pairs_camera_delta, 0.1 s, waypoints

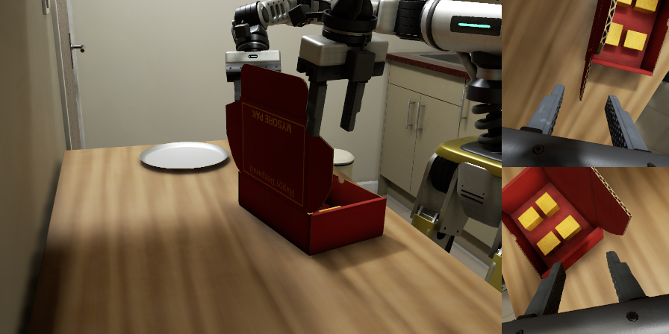R 8 -115 1054, 3 96 -28, -100 3 0, 50. L 112 -61 737, -9 88 46, 87 -15 47, 50. Base. Camera 405, 1 -95 -32

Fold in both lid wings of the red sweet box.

R: position x=-45 y=-12 z=-23 rotation rx=-3.4 ry=-20.8 rz=-6.2 | L: position x=+0 y=+0 z=+0 rotation rx=-0.1 ry=-0.2 rz=+0.2 | base forward=+1 left=+0 turn_left=+0.0
